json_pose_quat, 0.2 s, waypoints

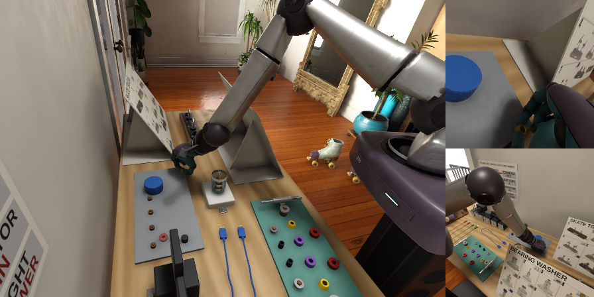R 570 -264 25, 3 -3 -100, 76 -65 5, 2, tips 18 34 106, 18 57 108, 6 44 69, -9 40 61, -21 40 55. Base. Camera 497 379 562, -7 -83 -56, -100 3 8
{"arm": {"position": [0.570, -0.264, 0.025], "rotation": [0.022, 0.908, 0.418, 0.008], "gripper": 0.002, "thumb": [0.018, 0.034, 0.106], "index": [0.018, 0.057, 0.108], "middle": [0.006, 0.044, 0.069], "ring": [-0.009, 0.040, 0.061], "little": [-0.021, 0.040, 0.055]}, "base": [0.000, 0.000, 0.000]}

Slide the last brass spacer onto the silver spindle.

{"arm": {"position": [0.535, -0.240, 0.071], "rotation": [0.017, 0.882, 0.470, 0.012], "gripper": 0.000, "thumb": [0.018, 0.036, 0.105], "index": [0.019, 0.053, 0.106], "middle": [0.006, 0.044, 0.066], "ring": [-0.010, 0.040, 0.059], "little": [-0.021, 0.041, 0.054]}}
